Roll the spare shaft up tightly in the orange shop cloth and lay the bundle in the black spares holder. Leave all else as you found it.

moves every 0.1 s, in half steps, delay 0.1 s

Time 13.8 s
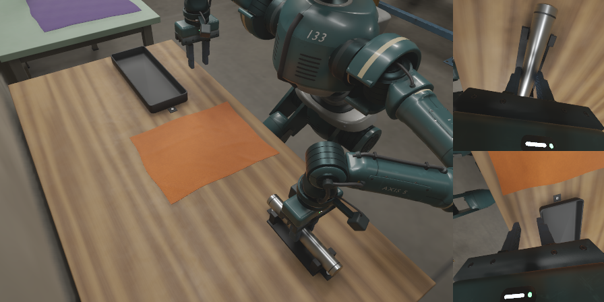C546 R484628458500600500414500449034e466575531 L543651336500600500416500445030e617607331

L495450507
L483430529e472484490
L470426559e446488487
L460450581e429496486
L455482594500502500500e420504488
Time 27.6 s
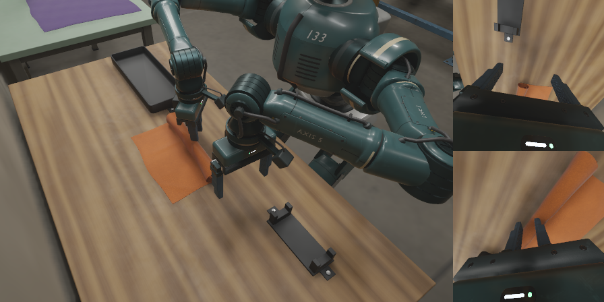C546 R485650407506600503476505403026e462586477 L511632353500600500415500448100e580591329

R426514459
R423512456
R420512456
R429510459
R464492481
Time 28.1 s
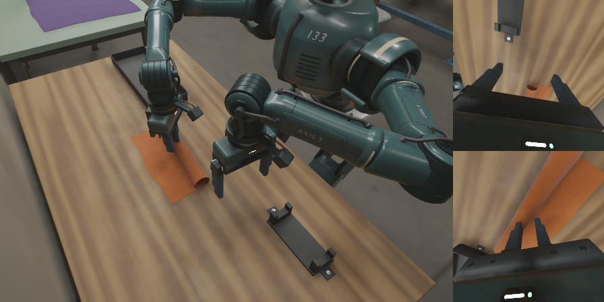C546 R468651397507600504476505403026e464589470 L511632353500600500415500448100e580591329

R507476505
R549470528497500505500
R570484542497500505500e487464546
R562512536498500504500e490484533
R533532519e494506514
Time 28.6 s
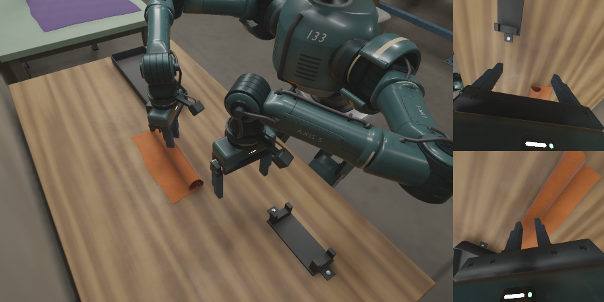C546 R474647400504600502476503403026e463585474 L511632353500600500415500448100e580591330

R485530492e499518493
R445512469e507514478
R425508457
R422512454
R420514456
